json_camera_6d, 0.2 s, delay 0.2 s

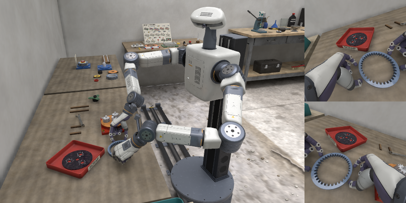R -170 195 1186, 10 99 8, -99 10 -12, 23, tips 14 18 125, 21 78 125, 6 34 76, -9 33 67, -19 34 60. L -134 259 1053, -8 67 73, 95 -18 27, 24, tips 15 -17 124, 21 -77 125, 6 -34 76, -9 -33 67, -20 -35 60. Base. Camera 705, -1 -90 -44
{"right": {"position": [-0.170, 0.195, 1.186], "rotation": [0.124, 0.067, -0.990, -0.988, 0.105, -0.117], "gripper": 0.023, "thumb": [0.014, 0.018, 0.125], "index": [0.021, 0.078, 0.125], "middle": [0.006, 0.034, 0.076], "ring": [-0.009, 0.033, 0.067], "little": [-0.019, 0.034, 0.060]}, "left": {"position": [-0.134, 0.259, 1.053], "rotation": [-0.314, -0.717, 0.622, 0.946, -0.180, 0.270], "gripper": 0.024, "thumb": [0.015, -0.017, 0.124], "index": [0.021, -0.077, 0.125], "middle": [0.006, -0.034, 0.076], "ring": [-0.009, -0.033, 0.067], "little": [-0.020, -0.035, 0.060]}, "base": [0.000, 0.000, 0.000]}

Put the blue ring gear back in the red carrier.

{"right": {"position": [-0.169, 0.199, 1.182], "rotation": [0.124, 0.067, -0.990, -0.988, 0.104, -0.117], "gripper": 0.025, "thumb": [0.017, 0.016, 0.124], "index": [0.021, 0.078, 0.125], "middle": [0.006, 0.034, 0.076], "ring": [-0.009, 0.033, 0.067], "little": [-0.019, 0.034, 0.060]}, "left": {"position": [-0.136, 0.257, 1.057], "rotation": [-0.314, -0.717, 0.622, 0.946, -0.180, 0.270], "gripper": 0.024, "thumb": [0.015, -0.017, 0.124], "index": [0.021, -0.077, 0.125], "middle": [0.006, -0.034, 0.076], "ring": [-0.010, -0.033, 0.067], "little": [-0.019, -0.035, 0.061]}, "base": [0.000, 0.000, 0.000]}
